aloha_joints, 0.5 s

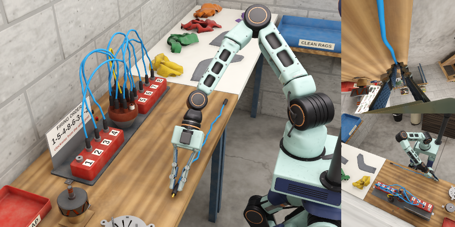R joints -134 -54 -111 130 -13 17 104, 382 271 44, -2 72 -70, -99 -8 -6, 13. Torso joints 312. Base. Camera 52 1094 924, 32 -76 -56, -93 -38 -2
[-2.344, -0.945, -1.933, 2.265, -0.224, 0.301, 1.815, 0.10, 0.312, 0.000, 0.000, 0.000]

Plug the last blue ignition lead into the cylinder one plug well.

[-2.472, -0.756, -1.901, 2.100, -0.342, 0.513, 1.816, 0.00, 0.312, 0.000, 0.000, 0.000]
